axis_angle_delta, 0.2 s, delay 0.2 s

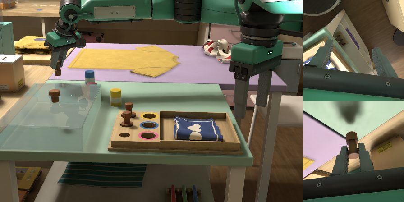R 846 -512 68, 31 -27 -91, 65 76 -1, 19. L 388 128 160, 0 0 -100, 73 68 0, 74. Base. Camera 640 801 424, -9 -93 -35, -100 8 2

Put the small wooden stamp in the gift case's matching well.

right position: -2.8 5.9 5.1; gripper: 0.0
left position: 0.0 0.0 0.0
base: 0.0 0.0 0.0
